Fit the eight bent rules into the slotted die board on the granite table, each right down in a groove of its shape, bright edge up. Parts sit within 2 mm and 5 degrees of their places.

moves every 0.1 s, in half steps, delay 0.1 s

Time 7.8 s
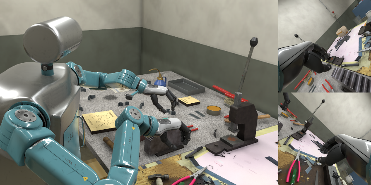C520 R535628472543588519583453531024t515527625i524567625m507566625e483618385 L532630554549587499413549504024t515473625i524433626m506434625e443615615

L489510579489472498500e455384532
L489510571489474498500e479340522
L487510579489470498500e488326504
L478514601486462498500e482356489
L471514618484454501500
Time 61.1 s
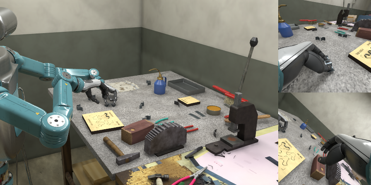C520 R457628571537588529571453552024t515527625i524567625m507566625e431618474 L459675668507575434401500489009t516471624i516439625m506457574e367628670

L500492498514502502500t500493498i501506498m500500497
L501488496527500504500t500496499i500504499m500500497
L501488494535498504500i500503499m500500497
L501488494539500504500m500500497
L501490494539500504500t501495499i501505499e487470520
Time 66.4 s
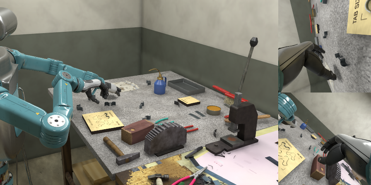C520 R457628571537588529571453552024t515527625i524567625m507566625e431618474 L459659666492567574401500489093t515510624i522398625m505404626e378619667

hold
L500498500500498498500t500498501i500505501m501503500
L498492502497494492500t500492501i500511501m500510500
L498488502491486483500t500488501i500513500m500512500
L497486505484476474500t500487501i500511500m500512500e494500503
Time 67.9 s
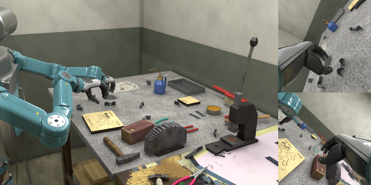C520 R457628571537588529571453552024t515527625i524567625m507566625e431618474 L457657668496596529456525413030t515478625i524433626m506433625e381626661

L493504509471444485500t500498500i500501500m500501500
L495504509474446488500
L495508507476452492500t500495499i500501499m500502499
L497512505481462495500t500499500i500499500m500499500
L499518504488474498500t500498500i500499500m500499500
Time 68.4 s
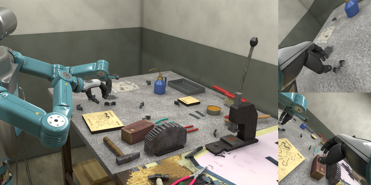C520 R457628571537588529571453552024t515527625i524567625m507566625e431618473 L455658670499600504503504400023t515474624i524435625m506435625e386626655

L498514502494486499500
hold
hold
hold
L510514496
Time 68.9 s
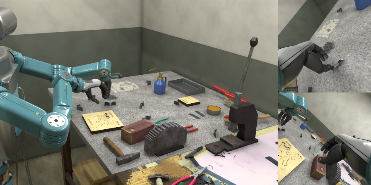C520 R457628571537588529571453552024t515527625i524567625m507566625e431618473 L455660670500600500512500401024t515473624i524434625m506434625e387626654

L519530491
L519540491
L513542494500500500500
L506538497
L502530498t500498500i500502500m500502500
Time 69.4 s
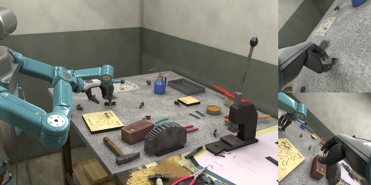C520 R457628571537588529571453552024t515527625i524567625m507566625e431618473 L458670668500600500512500401024t515473624i524434625m506434625e389628650

L500516500t500496500i500504500m500504500
Lt500496500i500504500m500504500
Lt500496500i500504500m500504500
Lt500496500i500504500m500504500
Lt499496500i500504500m500504500
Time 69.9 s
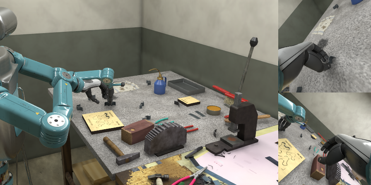C520 R457628571537588529571453552024t515527625i524567625m507566625e431618473 L458672668500600500512500401013t516467624i524439625m506439625e389629649

Lt499496500i500505500m500505500
Lt500496500i500505500m500505500
Lt500501500i500505500m500505500
Lt500497499i500501499m500501499
Lt501492497i499501498m500501498
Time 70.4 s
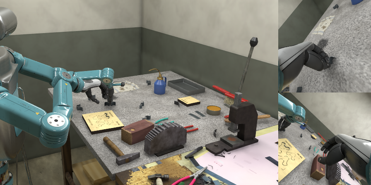C520 R457628571537588529571453552024t515527625i524567625m507566625e431618473 L458672668500600500512500401007t515466625i524445626m506445626e389629649

Lt501489497i499501499
Lt501491498m500503499
L500494500t501494498i500504499
L500486500t500495498
L500476500m499504498
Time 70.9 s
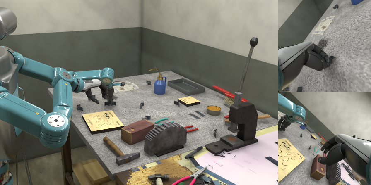C520 R457628571537588529571453552024t515527625i524567625m507566625e431618473 L459670668500600500512500401005t515463624i524444625m507443625e389629650

L500470500
L498478500
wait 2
L500500500
hold
L499488496500502500500
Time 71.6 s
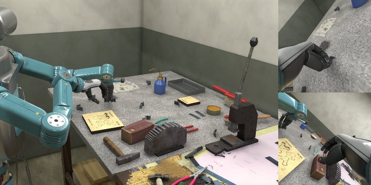C520 R457628571537588529571453552024t515527625i524567625m507566625e431618473 L458666668500600500512500401005t515464624i524444625m506444625e389627650

L498468488500508498500e496492515
L495458470502522498500e487496522
L491462447502538498500
L488474429500550498500
L485484423500554500500
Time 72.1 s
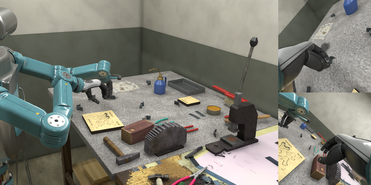C520 R457628571536588530571453552024t515527625i524567625m507566625e431618474 L457658660502600500493501400005t515464624i524444625m506444625e385628655

L485492421498556502500
L487496423495556505500
L489498423493556507500
L489500423491556510500e495500505
L490502425490556512500
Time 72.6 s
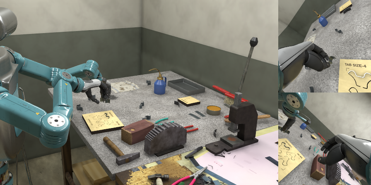C520 R457628571537588530571453552024t515527625i524567625m507566625e431618474 L453657640498600498445497416005t515464624i524444625m506444625e381631657

L490502427488554514500
L490508429487552516500
L491514433485550519500
L495524444487540516500
L496534462491528510500
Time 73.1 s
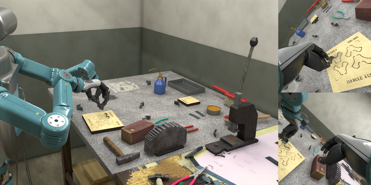C520 R457628571537588529571453552024t515527625i524567625m507566625e431618474 L450659621481598492415479452005t515464624i524444625m506444625e383632655

L497532480495514505500
L499516492496506503500
hold
hold
hold
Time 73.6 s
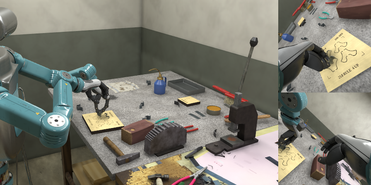C520 R457628571537588529571453552024t515527625i524567625m507566625e431618474 L449664617476597490411475461005t515464624i524444625m506444625e383633654

L498510502502500500500
L498520502504500499500
L498520502
L500510502
L502504502
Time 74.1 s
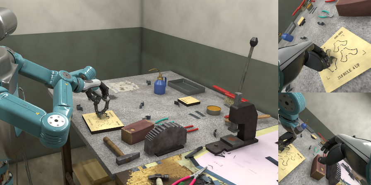C520 R457628571537588529571453552024t515527625i524567625m507566625e431618474 L449667617477597492411476461005t515464624i524444625m506444625e382634654

L502502502
L504502499
L506502499
L504502501
L503500506
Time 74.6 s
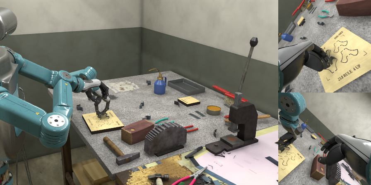C520 R457628571537588529571453552024t515527625i524567625m507566625e431618474 L450667618477597492411475461005t515464624i524444625m506444625e382634653

L501500506t502492498i499502499
hold
L502502500500496498500
L501502496500494498500
L499502494500504500500
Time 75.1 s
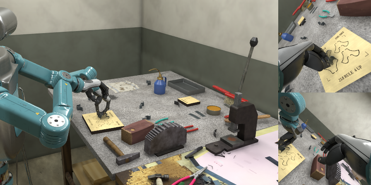C520 R457628571537588529571453552024t515527625i524567625m507566625e431618474 L450667618478597491412476459005t515464624i523444625m506443625e382635653

L497502494502512500500
L494502499501508496500
L492502503503500493500
L494502503504490489500
L496502501506486485500t500494498
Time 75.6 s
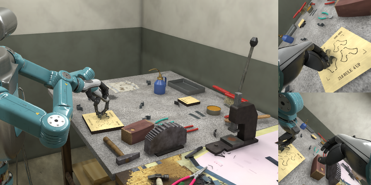C520 R457628571537588530571453552024t515527625i524567625m507566625e431618473 L449668618482598494410481461005t515463624i523444625m506443625e380636655

L495502497507498483500
L495504495509512482500e481502517
L493504497509508482500
L494502499507498483500
L496502499502496489500
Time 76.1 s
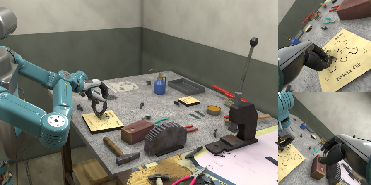C520 R457628571537588530571453552024t515527625i524567625m507566625e431618474 L448668617498600501408498461005t515464624i523444625m506444625e375637657

hold
hold
L500504500
L500508500
L500510500
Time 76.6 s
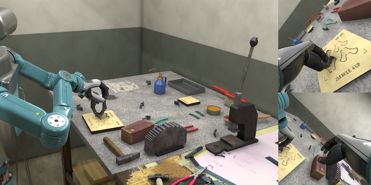C520 R457628571537588529571453552024t515527625i524567625m507566625e431618474 L448669617499600501408500460005t515464624i523444625m506444625e374638657

L500508500t500495499i500501500m500503499
L500506500t500498500m500501500
Lt500501500i500499500m500499500
Lm500498500
Lt500502500i500497500m500498500
Lt500502500i500497500m500497500
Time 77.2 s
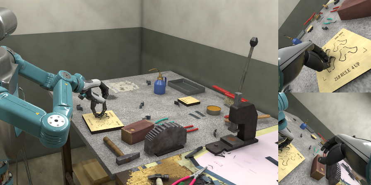C520 R457628571537588529571453552024t515527625i524567625m507566625e431618474 L448670617499600501408500460008t515466624i523443625m506442625e374638657

Lt500502500
hold
L500498500t500503500i500498500m500499500
L500480500t501507500i500495500m500495500
L498458502502500498500i500494500m500495500
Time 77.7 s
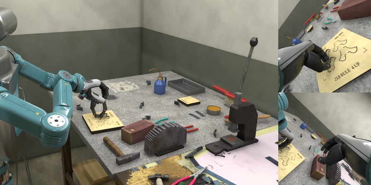C520 R457628571537588529571453552024t515527625i524567625m507566625e431618474 L448669617499600501408500460016t515470624i523439625m506438625e375638657

L495434509503498491500t500503500i501495501m500496500
L487422520504498485500
L472420539506498473500m500499500
L461426557510498460500
L456444562511498456500e412476567
